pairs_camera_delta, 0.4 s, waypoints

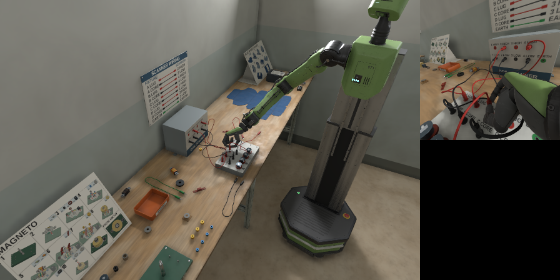R 115 49 1575, -16 98 -5, -97 -15 16, 1, tips 18 35 107, 18 57 109, 6 45 63, -10 43 55. Base. Camera 1059, -1 -79 -61

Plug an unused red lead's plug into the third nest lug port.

position x=+0 y=+2 z=+2 rotation rx=+0.0 ry=+0.6 rz=+0.3 grip=-1 thumb thumb_x=+1 thumb_y=+10 thumb_z=-5 index index_x=+2 index_y=-9 index_z=-5 middle middle_x=+0 middle_y=+0 middle_z=+0 ring ring_x=+0 ring_y=-1 ring_z=+0 | base forward=+0 left=+0 turn_left=+0.1
